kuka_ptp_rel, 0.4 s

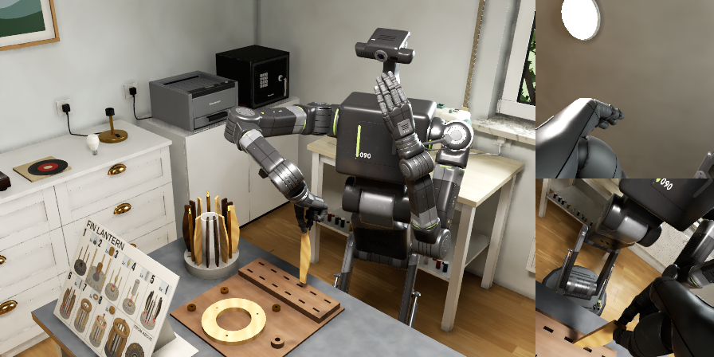R joints 102 30 -105 83 135 -92 -107, 410 -120 1082, 3 -1 -100, -91 40 -3, 0, tips 15 40 124, 16 56 125, 7 45 63, -10 42 56, -22 42 51. L joints 29 -2 -18 136 -61 25 -167, 222 40 1453, -58 -62 53, -65 -4 -76, 96, tips 15 12 123, 21 -106 124, 4 -106 125, -13 -107 122, -28 -104 102. Torso joints 381. Base. Camera 1668 295 1885, -83 -35 -44, -39 92 0

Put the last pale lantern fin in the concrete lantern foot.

R: PTP_REL {A1 1.76, A2 12.96, A3 -2.50, A4 -2.04, A5 1.60, A6 2.87, A7 6.34}
L: PTP_REL {A1 0.05, A2 -0.01, A3 0.14, A4 -0.11, A5 0.11, A6 0.07, A7 0.01}
